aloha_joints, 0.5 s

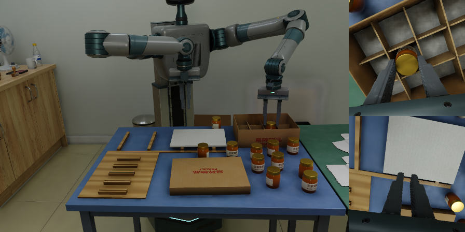R joints 104 46 -101 129 -83 84 -69, 464 -197 187, 0 0 -100, 48 88 -1, 14. L joints 106 30 -126 103 -81 60 22, 597 172 73, 0 0 -100, -69 -72 0, 42. Torso joints 679. Base. Camera 1588 -747 603, -86 38 -35, 42 91 -5
[1.854, 0.518, -2.203, 1.794, -1.415, 1.050, 0.392, 0.33, 1.818, 0.797, -1.755, 2.260, -1.442, 1.462, -1.201, 0.11, 0.679, 0.000, 0.000, 0.000]

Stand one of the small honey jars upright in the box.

[1.853, 0.517, -2.203, 1.793, -1.414, 1.051, 0.391, 0.45, 1.817, 0.797, -1.755, 2.259, -1.442, 1.462, -1.202, 0.11, 0.679, 0.000, 0.000, 0.000]
